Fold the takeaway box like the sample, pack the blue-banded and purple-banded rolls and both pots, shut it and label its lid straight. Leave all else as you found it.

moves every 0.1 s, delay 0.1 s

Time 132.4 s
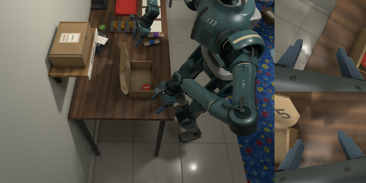C558 R492738486454588489477500597068e521662562 L518738376454588490477499597068e583665324

hold
R488504515500502498500e511507511
R476509532500503496500e522511521
R469512542501504494500e524510523
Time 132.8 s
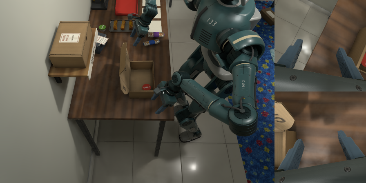C558 R489739490456589490479501598068e523664564 L518738376454588490477499597068e583665324

R466512545501504494500e520506517
R464513547501505494500e515503512
R465513547501505494500e508501506
R465512547501505494500
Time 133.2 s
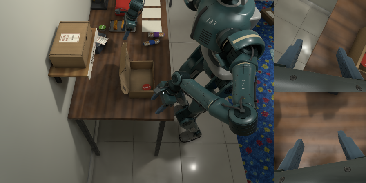C558 R474745510464593494485501599068e531667572 L518738376454588490477499597068e583665324

R465512546501505494500
R465512546501505494500
R464512546501504494500
R465512546501504494500
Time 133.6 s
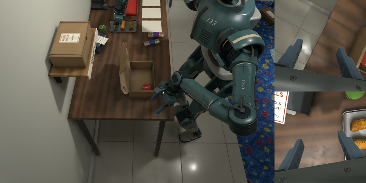C558 R458750531473596497493501600068e530668571 L518738376454588490477499597068e583665324

R466512545501505494500
R471510539501504495500
R478508530501503497500
R487504517
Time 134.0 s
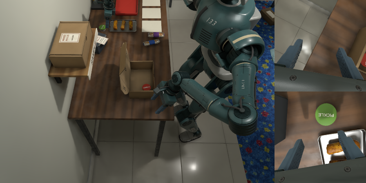C558 R444755548482598499499501600068e522671564 L518738376454588490477500597068e583665324

R496501505
R499500501501500500500
R500500500
hold
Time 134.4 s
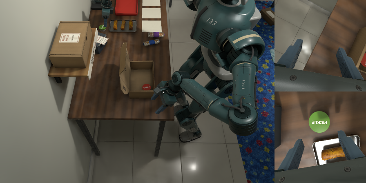C558 R442756551483598500500500600068e520673562 L518738376454588490477499597068e583665324

R499501500500502500500
R495508500500510500500e494499492
R491516499500518500500
R487521500500519500500
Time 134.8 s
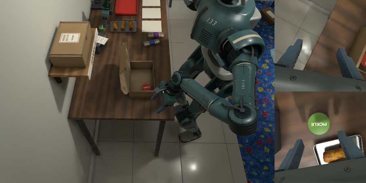C558 R441759551483598502510500600068e518673560 L518738376454588490477500597068e583665324

R486524501500515500500
R488522502500508500500
R490519503500502500497
R494511502500500500496
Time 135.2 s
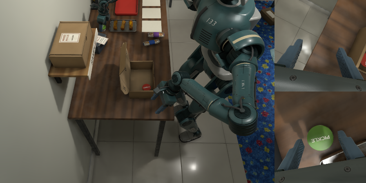C558 R435768551484599505528500596068e512680551 L518738376454588490477499597068e583665324

hold
R500499500500500501497
R500499501
R500500501500500500497
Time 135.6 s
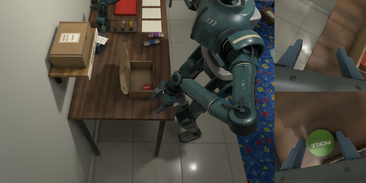C558 R434770552483598504528500596061e511683548 L518738376454588490477499597068e583665324

hold
R500500499500500500497
hold
R500500500501500500497
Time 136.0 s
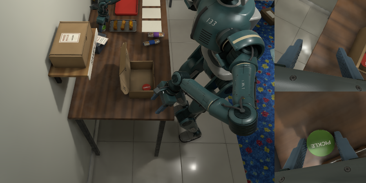C558 R434770552483599504528500596055e511683548 L518738376454588490477499597068e583665324

hold
R499500500500500500497
hold
R500500500500500500497
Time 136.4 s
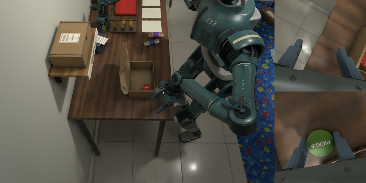C558 R434770552483598505528500596049e511683548 L518738376454588490477499597068e583665324

hold
hold
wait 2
R504483499
R510468496
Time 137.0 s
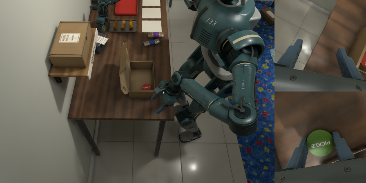C558 R434770552483598505528500596048e511683548 L518738376454588490477499597068e583665324

R522465488500499500500
R532471478
R536478468499498500500e524483528
R535485461499497499500
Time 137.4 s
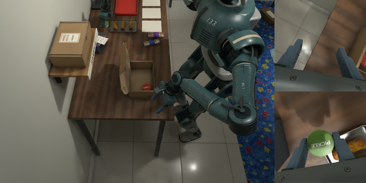C558 R443756547483598505527500596048e518670560 L518738376454588490477499597068e583665324

R534487457500497499500
R533488456500497499500
R534489456500496499500
R534489456500496500500
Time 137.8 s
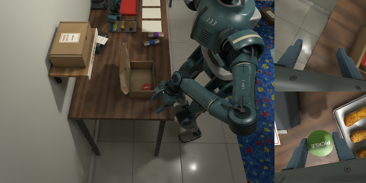C558 R458750529483598504523500597048e524667566 L518738376454588490477499597068e583665324

R534489456500497500500e497492496
R534488456499497499500
R534489457500497499500
R533490456500497500500
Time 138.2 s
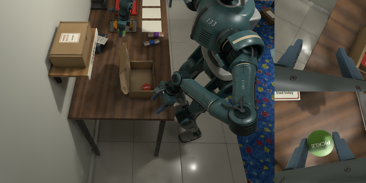C558 R473745510483598503518500598048e524664565 L518738376454588490477499597068e583665324

R530493453500496499500
R526496451500496499500e476492471
R523500449499497499500e473494462
R521503447499497500500e473497458
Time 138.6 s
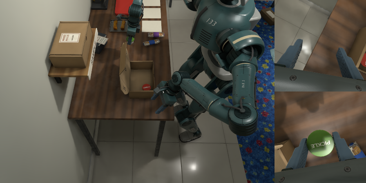C558 R487742490483598503512499599048e516661556 L518738376454588490477500597068e583665324

R519504448500497500500e475500455
R520504447500497500500e477502450
R520504447499497499500e482502449
R520504447499497499500e486505447
